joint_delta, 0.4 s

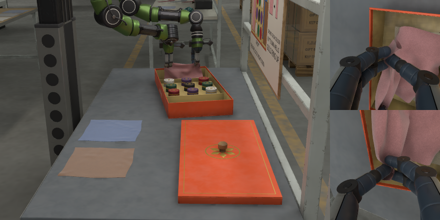R joints -39 13 64 63 -62 90, 397 199 905, -8 33 -94, 23 -91 -34, 0, tips 0 1 143, 12 8 147, -12 13 143. L joints 0 14 72 19 -81 101, 543 235 905, -8 34 -94, 22 -91 -35, 0, tips 0 9 145, 12 0 146, -12 0 146. Torso joints 820. Base. Camera 672 -2089 1480, -12 93 -34, 99 12 -2

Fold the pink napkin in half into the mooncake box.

R498518430572523423500t500519487i500477489m500492497 L498506464464523500501t500475486i500519490m500520489 B500500500
